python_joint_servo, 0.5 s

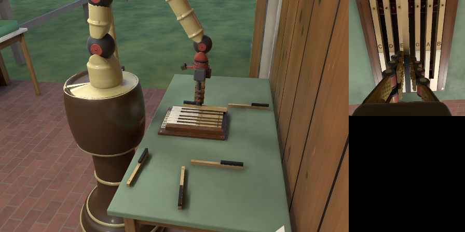R joints -11 8 37 104 -1 33 3, 477 85 946, -5 -2 -100, 15 -99 1, 10. Torso joints 277. Base. Camera 832 -1145 1640, -31 80 -52, 94 35 -3
arm.servo_j([-0.192, 0.136, 0.646, 1.823, -0.018, 0.584, 0.058])
arm.gripper.move(0.010)
torso.move(0.277)
base.move(0.000, 0.000, 0.000)

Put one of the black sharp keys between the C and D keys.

arm.servo_j([-0.296, 0.157, 0.666, 1.825, 0.031, 0.556, 0.119])
arm.gripper.move(0.000)
